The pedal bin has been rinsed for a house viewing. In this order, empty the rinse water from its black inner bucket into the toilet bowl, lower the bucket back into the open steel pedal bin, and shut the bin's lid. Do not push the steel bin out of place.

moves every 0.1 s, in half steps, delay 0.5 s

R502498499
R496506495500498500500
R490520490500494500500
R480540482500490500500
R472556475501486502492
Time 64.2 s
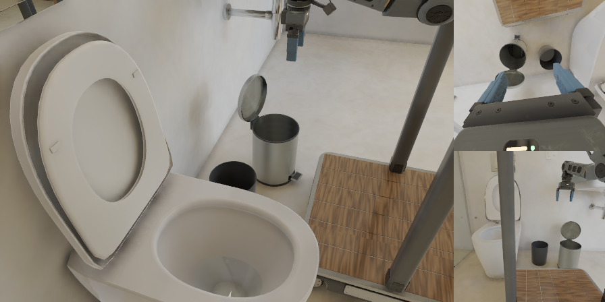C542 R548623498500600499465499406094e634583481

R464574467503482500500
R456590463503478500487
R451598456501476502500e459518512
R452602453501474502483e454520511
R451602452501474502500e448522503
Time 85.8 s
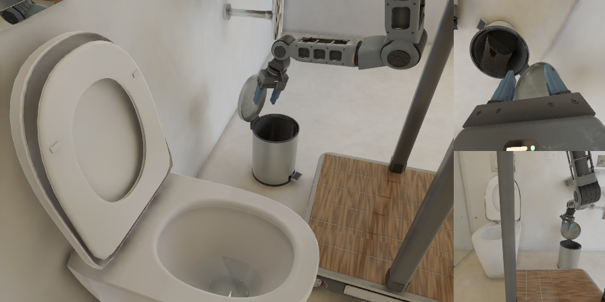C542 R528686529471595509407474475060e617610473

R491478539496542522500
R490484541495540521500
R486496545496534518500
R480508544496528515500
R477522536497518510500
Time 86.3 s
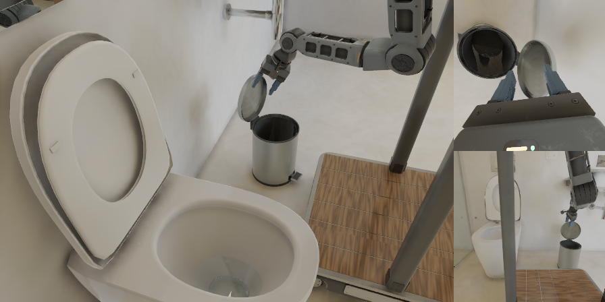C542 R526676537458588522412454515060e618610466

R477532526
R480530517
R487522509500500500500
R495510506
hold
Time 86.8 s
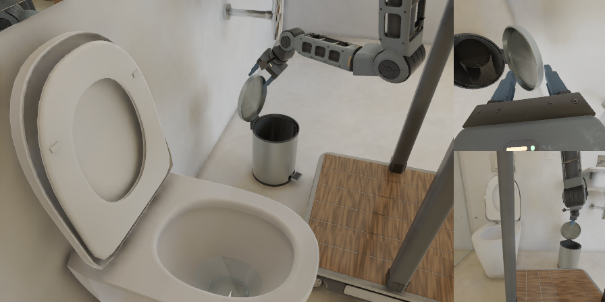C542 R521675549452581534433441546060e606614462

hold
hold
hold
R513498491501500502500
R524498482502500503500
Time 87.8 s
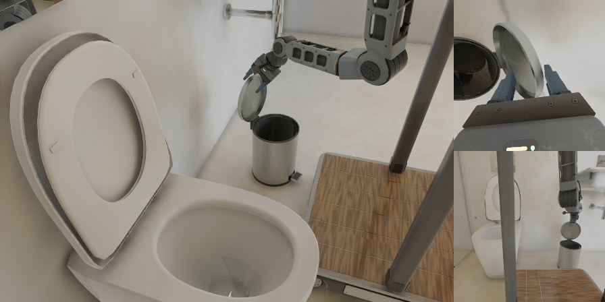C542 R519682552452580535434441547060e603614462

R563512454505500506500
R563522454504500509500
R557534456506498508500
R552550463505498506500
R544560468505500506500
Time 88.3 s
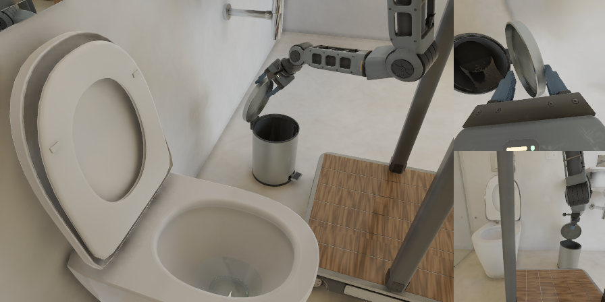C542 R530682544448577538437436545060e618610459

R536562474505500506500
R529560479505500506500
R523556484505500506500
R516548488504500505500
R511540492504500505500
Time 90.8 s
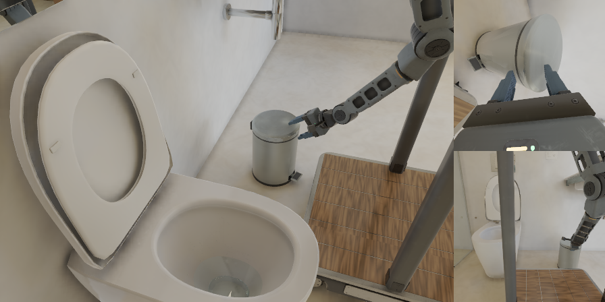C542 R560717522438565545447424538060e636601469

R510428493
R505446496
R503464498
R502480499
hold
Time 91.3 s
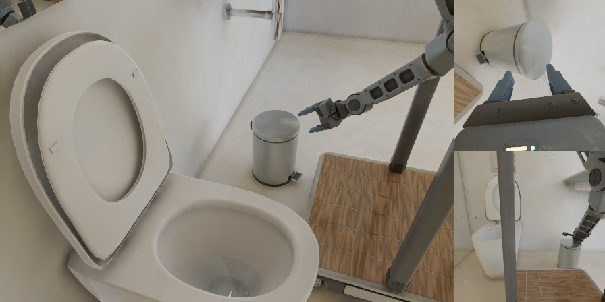C542 R567702517438564545448423537073e648593459

hold
hold
hold
hold
hold
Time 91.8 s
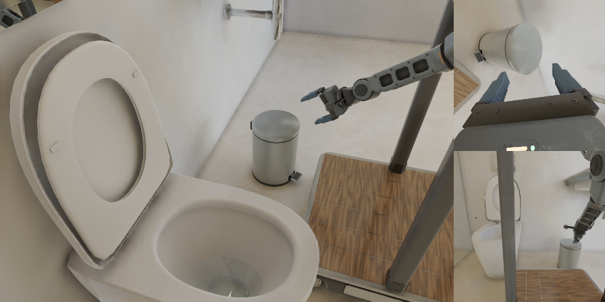C542 R569690516438564545448423537090e654587451

hold
hold
hold
hold
hold
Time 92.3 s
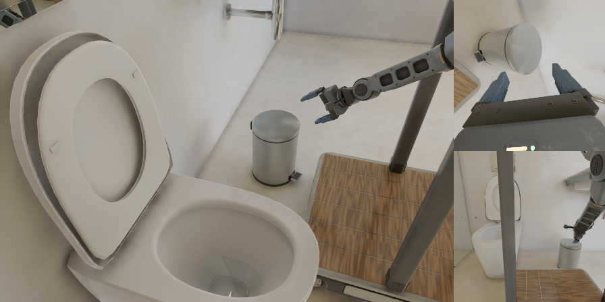C542 R569690516438564545448423537090e654587451

hold
hold
hold
hold
hold
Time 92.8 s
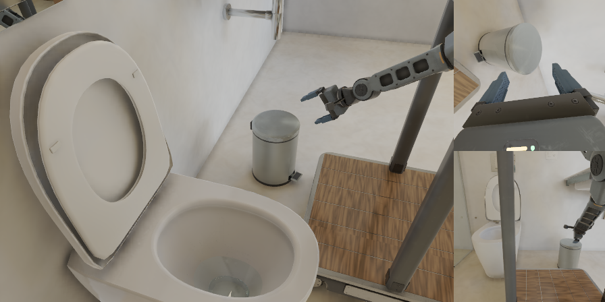C542 R569690516438564545448423537090e654587451

hold
hold
hold
hold
hold
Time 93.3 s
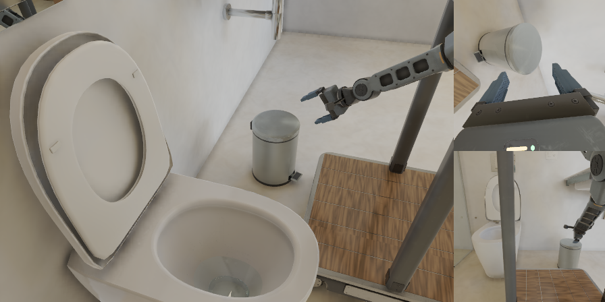C542 R569690516438564545448423537090e654587451

done
